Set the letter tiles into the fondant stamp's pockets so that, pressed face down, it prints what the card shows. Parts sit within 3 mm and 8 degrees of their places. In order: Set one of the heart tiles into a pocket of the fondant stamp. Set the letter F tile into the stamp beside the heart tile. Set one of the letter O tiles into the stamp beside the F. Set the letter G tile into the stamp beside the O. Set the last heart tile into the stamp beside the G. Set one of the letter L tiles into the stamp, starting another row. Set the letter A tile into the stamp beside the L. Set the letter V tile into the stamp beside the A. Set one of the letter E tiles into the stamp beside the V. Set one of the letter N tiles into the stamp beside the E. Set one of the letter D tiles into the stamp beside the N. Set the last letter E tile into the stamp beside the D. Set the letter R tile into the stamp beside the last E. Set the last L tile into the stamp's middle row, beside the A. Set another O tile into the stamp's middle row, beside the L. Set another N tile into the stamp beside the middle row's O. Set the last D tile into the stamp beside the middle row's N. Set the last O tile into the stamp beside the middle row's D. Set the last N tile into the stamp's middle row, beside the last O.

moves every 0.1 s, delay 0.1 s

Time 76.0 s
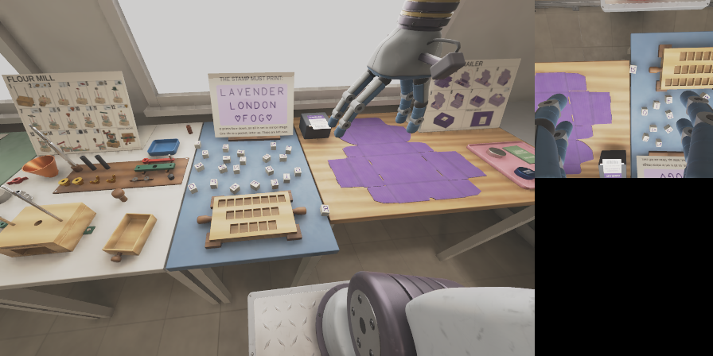C547 R555546337500600500400500490126t518426647i518574647m482574647r482426647e546466244

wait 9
R499501501500501500500
R495504505500508500500t500504500i500496500m500496500r500504500
R490508510500518500500t500507500i500493500m500493500r500507500
R484513517500530500500t500510500i500490500m500490500r500510500
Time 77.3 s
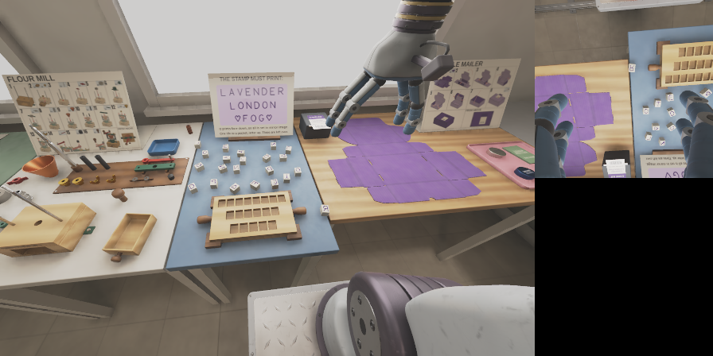C547 R554547338500600500400500499126t518428647i518571647m482571647r482429647e546466245

R478518523500540500500t500510500i500490500m500490500r500510500
R474521528500546500500t500509500i500489500m500489500r500511500
R474522530500549500500t500507500i500489500m500489500r500511500
R474522532501550501500t500505500i500489500m500489500r500511500
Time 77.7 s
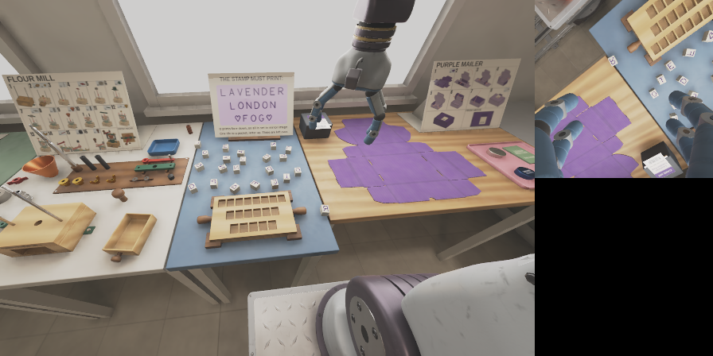C547 R544555349501600499418501557102t518441647i518559647m482559647r482441647e547465256

R475522534501551501500t500505500i500489500m500489500r500511500
R477522534501551500500t500506500i500489498m500489498r500511498
R478523534501550500500t500507500i500489494m500489494r500511494
R479522534501550501500t500508500i500489490m500489490r500511490
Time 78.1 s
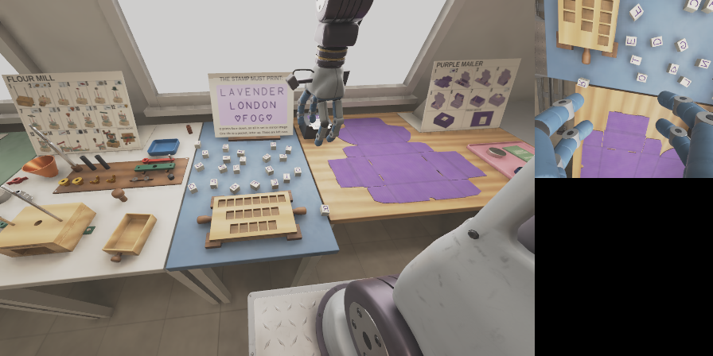C547 R533565363501600500480501598081t518447647i518545646m482545646r482455646e545466274

R481522535500550501500t500509498i500490487m500490487r500510487
R482522534500550500500t500509494i500490489m500490489r500510489
R483523534501550500500t500509491i500490493m500490493r500510493
R485522533501550500500t500509488i500495497m500495497r500505497
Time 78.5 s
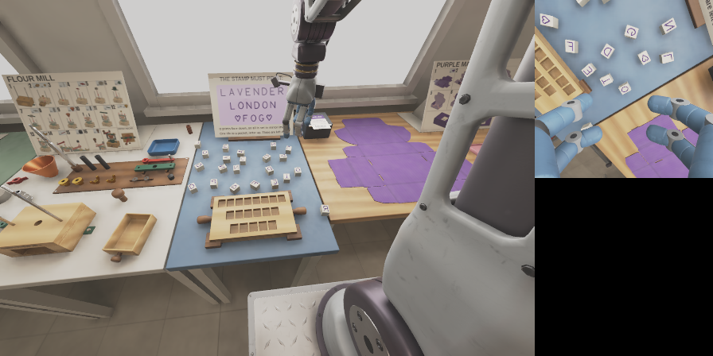C547 R525575378500600499553501585056t518459643i518531632m482531632r482469632e541471293

R486522532501549500500t500510489
R487522529501546500500t500510493i500497500m500497500r500503500
R489522524501541500500t500508497i500497500m500497500r500503500
R493519517500530500500t500503501i500499499m500499499r500501499
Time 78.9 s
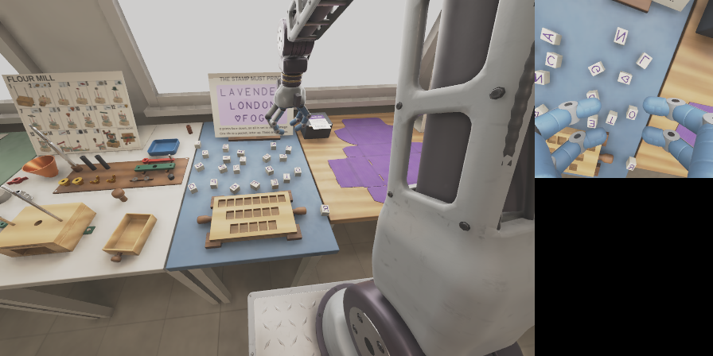C547 R519585392500600500596500530039t518471631i518527631m482527631r482473631e537478308

R496514510500519500500t500497502i500495498m500495498r500505498
R498507505501509500500t500502499i500499500m500499500r500501500
hold
hold
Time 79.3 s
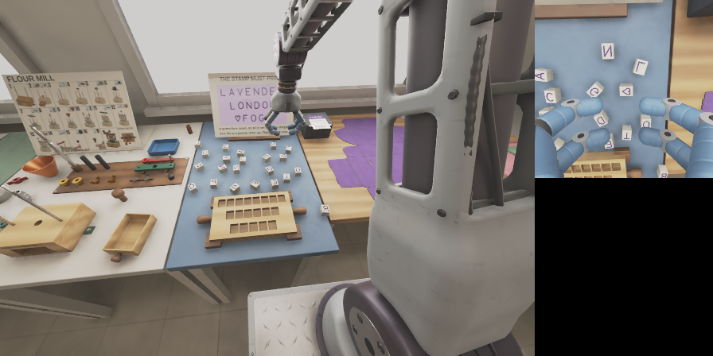C547 R517590396500600500600500505035t518472632i518524630m482524630r482476630e535482315

hold
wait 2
R501500500 B500501500
R502500500
R502500500 B500502500
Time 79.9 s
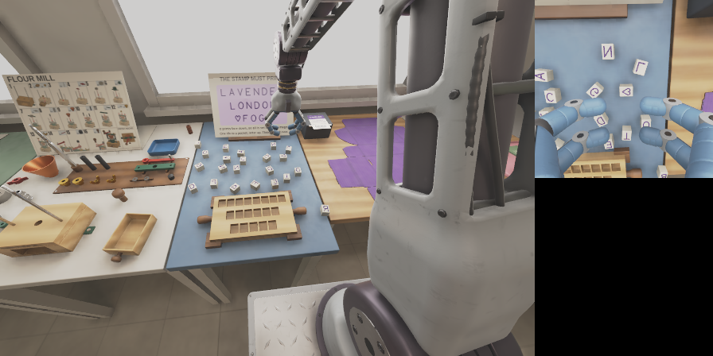C547 R518590396500600500600500506033t518475631i518524631m482524631r482476631e535482314

R503500500 B500503500
R503500500 B500504500
R504500500 B500504500
R505500501 B500504500
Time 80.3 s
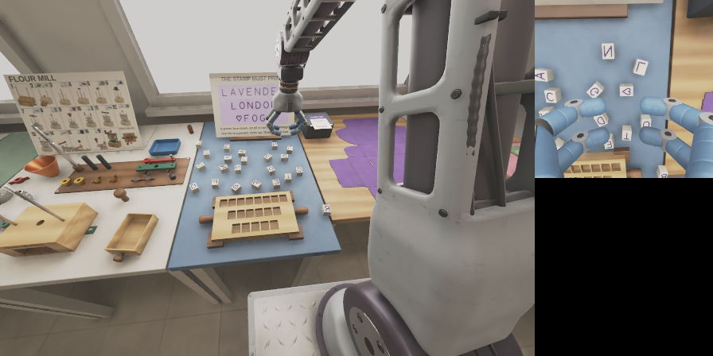C547 R519590396500600500600500506033t518475631i518524631m482524631r482476631e535482314

R505500501 B500505500
R506500500 B500506500
R506500500 B500506500
R506500501 B500506500
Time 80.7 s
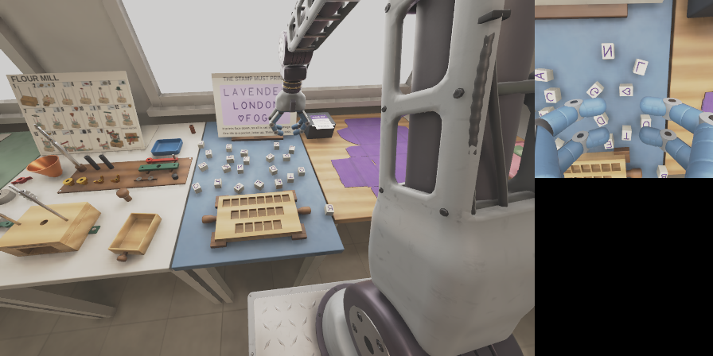C547 R521590396500600500600500505033t518475631i518524631m482524631r482476631e537481314

R507500501 B500507500
R508500501 B500508500
R508500501 B500508500
R509500501 B500509500
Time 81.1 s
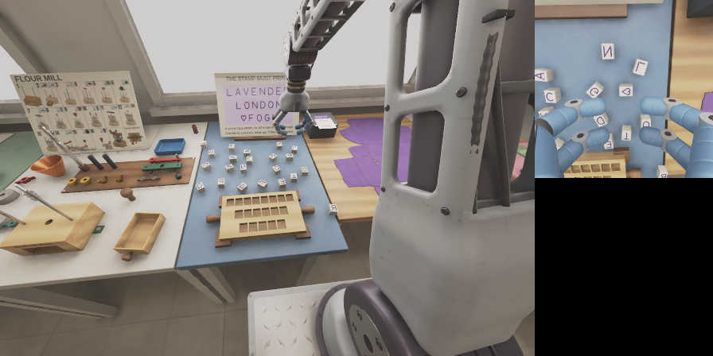C547 R525590396500600500600500506033t518475631i518524631m482524631r482476631e538481314

R509500501 B500509500
R509500501 B500510500
R511500501 B500510500
R511500501 B500511500
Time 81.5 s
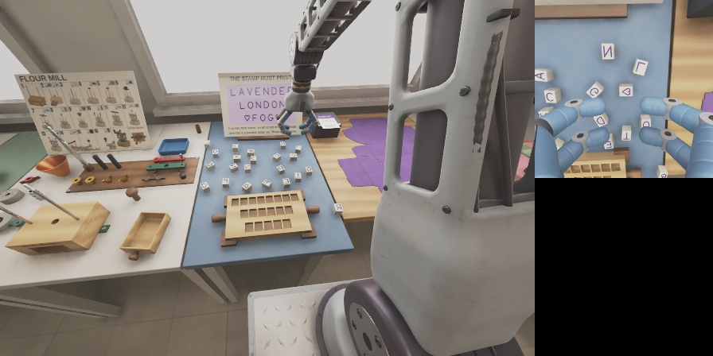C547 R529590397500600500600500506033t518475631i518524631m482524631r482476631e540481315

R511500501 B500511500
R511500501 B500512500
R512500502 B500512500
R513500502 B500513500
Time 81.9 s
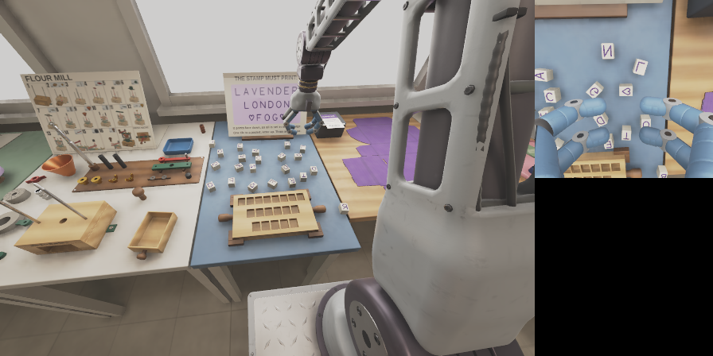C547 R534590397500600500600500506033t518475631i518524631m482524631r482476631e542481315

R513500502 B500513500
R513500501 B500514500
R514500501 B500514500
R514500501 B500514500
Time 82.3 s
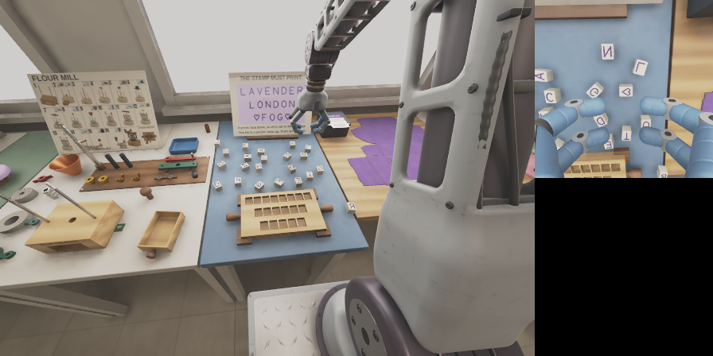C547 R539590398500600500600500505033t518475631i518524631m482524631r482476631e544481315

R514500502 B500514500
R515500502 B500515500
R515500502 B500515500
R515500501 B500515500
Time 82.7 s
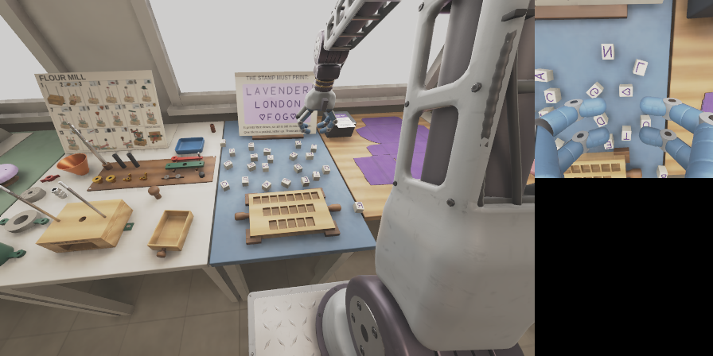C547 R546590399500600500600500506033t518475631i518524631m482524631r482476631e547481315

R516500501 B500516500
R516500502 B500516500
R516500502 B500516500
R516500502 B500516500
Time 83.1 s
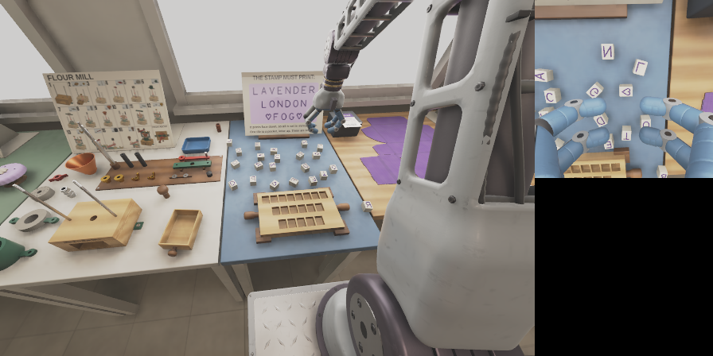C547 R553590399500600500600500505033t518475631i518524631m482524631r482476631e550482316

R516500502 B500517500
R517500502 B500517500
R517500502 B500517500
R517501502 B500517500
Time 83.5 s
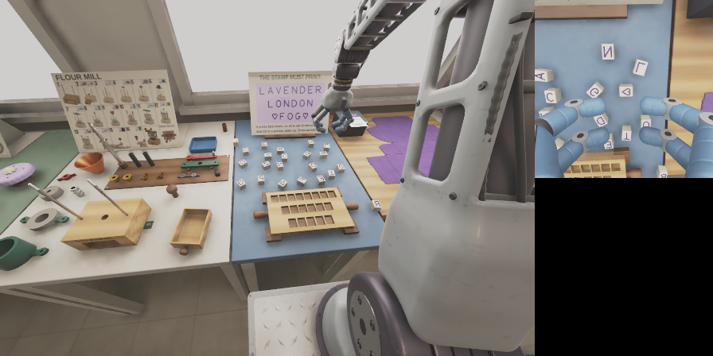C547 R560590400500600500600500506033t518475631i518524631m482524631r482476631e553482317

R517500502 B500517500
R517500502 B500518500
R517500502 B500518500
R517500502 B500518501
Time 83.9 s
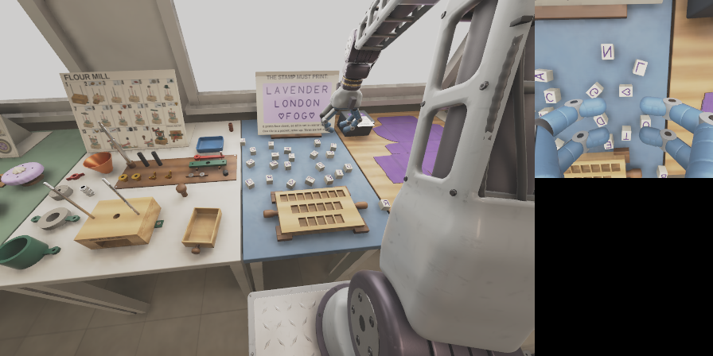C547 R568590401500600500600500506033t518475631i518524631m482524631r482476631e556483318

R518500501 B500517500
R517500501 B500517500
R518500502 B500517500
R517500502 B500518500
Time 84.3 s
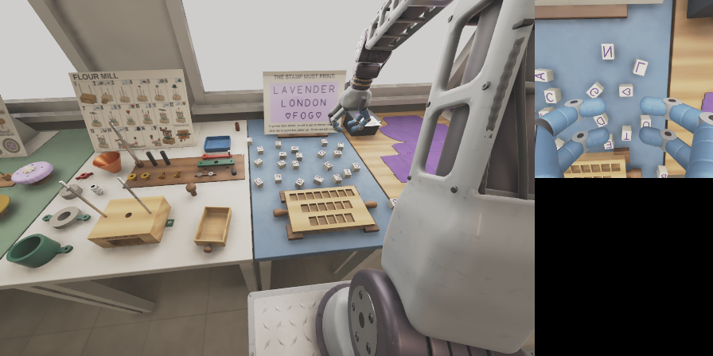C547 R575590401500600500600500505033t518475631i518524631m482524631r482476631e559484318

R517500502 B500518500
R517500502 B500518500
R517500502 B500517500
R517500502 B500517500
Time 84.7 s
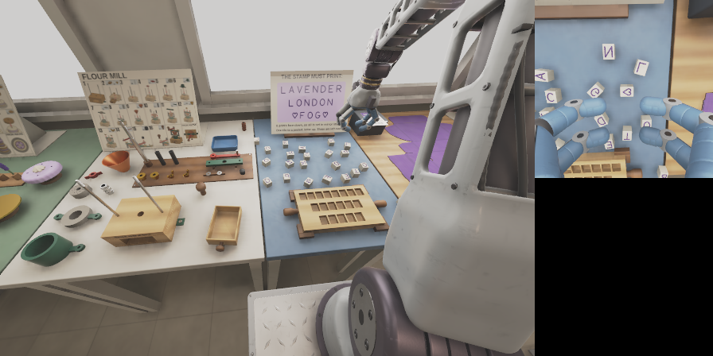C547 R583590402500600500600500506033t518475631i518524631m482524631r482476631e563485320

R517500502 B501517500
R517500502 B501517500
R517500502 B499517500
R517500501 B499517500
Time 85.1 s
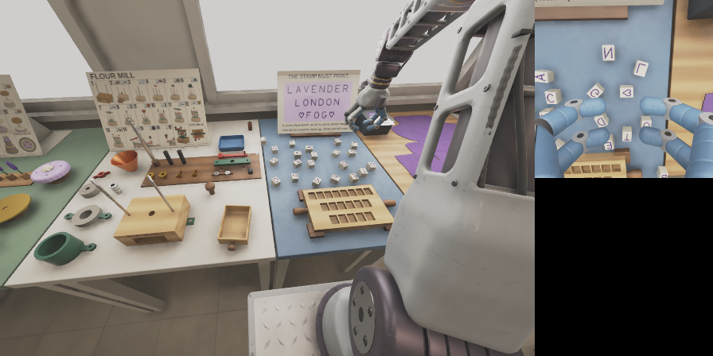C547 R590590403500600500600500505033t518475631i518524631m482524631r482476631e566487321

R516500502 B501517500
R516500502 B501516500
R516500502 B500516500
R516500502 B500516500
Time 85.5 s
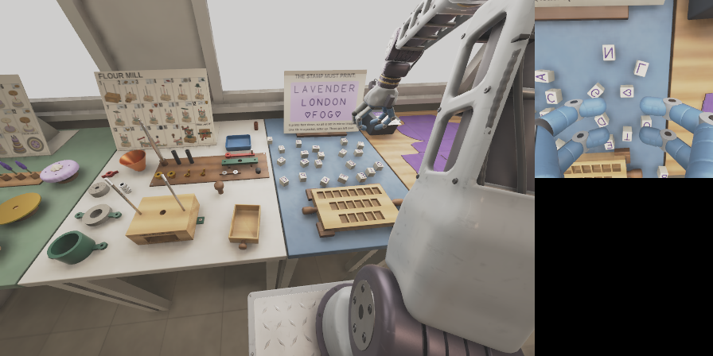C547 R597590404500600500600500506033t518475631i518524631m482524631r482476631e569489322

R515500502 B500516500
R515500501 B500515500
R515500501 B500515500
R515500501 B500515500
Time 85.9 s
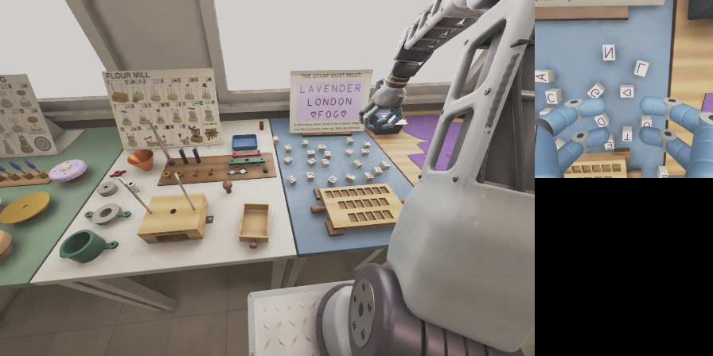C547 R604590404500600500600500506033t518475631i518524631m482524631r482476631e572490323

R514500502 B500514500
R514500502 B500514500
R514500501 B500514500
R513500501 B500513500
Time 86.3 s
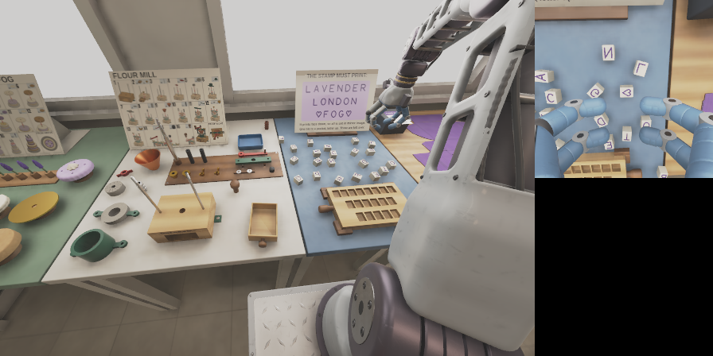C547 R611590405500600500600500505033t518475631i518524631m482524631r482476631e576492324

R512500502 B500513500
R512500502 B500512500
R512500501 B500512501
R512500501 B500511500
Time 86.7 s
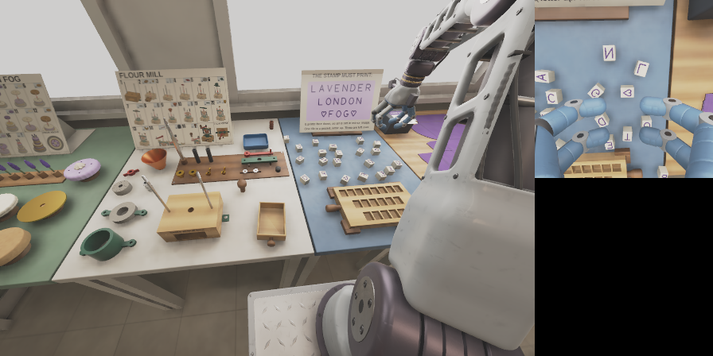C547 R616590406500600500600500506033t518475631i518524631m482524631r482476631e578494325

R510500501 B500511500
R510501501 B500511500
R510500501 B500511500
R510500501 B500510500
